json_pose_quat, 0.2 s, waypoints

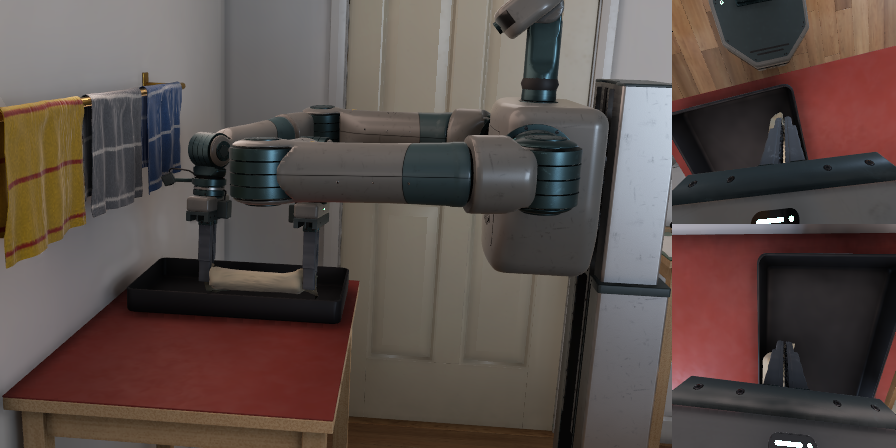R 686 -50 71, 1 11 -99, -8 -99 -11, 4. L 468 -34 74, 0 11 -99, 7 99 11, 4. Base. Camera 275 1408 539, 10 -97 -23, -99 -11 3
{"right": {"position": [0.686, -0.050, 0.071], "rotation": [0.057, -0.998, 0.038, -0.002], "gripper": 0.004}, "left": {"position": [0.468, -0.034, 0.074], "rotation": [0.004, -0.035, -0.998, -0.053], "gripper": 0.004}, "base": [0.000, 0.000, 0.000]}

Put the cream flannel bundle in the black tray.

{"right": {"position": [0.686, -0.050, 0.067], "rotation": [0.119, -0.992, 0.038, 0.001], "gripper": 0.000}, "left": {"position": [0.468, -0.034, 0.073], "rotation": [0.006, -0.034, -0.993, -0.115], "gripper": 0.000}}
